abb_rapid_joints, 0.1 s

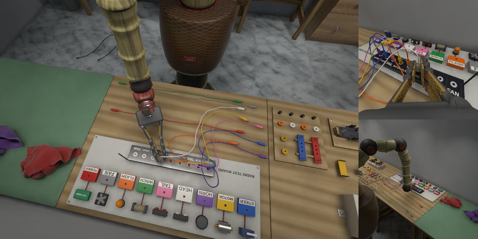R joints 19 46 34 96 133 63 1, 695 -34 64, 81 41 -41, 46 -89 3, 11. Torso joints 285. Base. Camera 817 70 680, -41 -9 -91, -18 98 -1
MoveAbsJ [18.8,46.0,33.8,96.0,133.2,63.2,1.5], vmax, fine, tool0;
g_MoveTo 10.7;
Set_torso [284.6];
Set_base [0.0,0.0,0.0];

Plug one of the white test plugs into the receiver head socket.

MoveAbsJ [18.6,46.9,34.0,95.4,133.6,62.6,1.2], vmax, fine, tool0;
g_MoveTo 0.0;
Set_base [0.0,-0.1,0.0];
